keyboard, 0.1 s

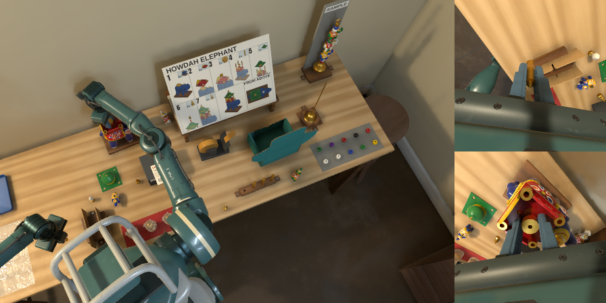R -432 1396 682, 0 100 -5, 21 5 98, 26. L -550 1406 233, 0 100 0, 30 0 95, 12. Base. Camera 2325, 2 93 37, 100 -2 0

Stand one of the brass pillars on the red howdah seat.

R> e2 x9 L> x6
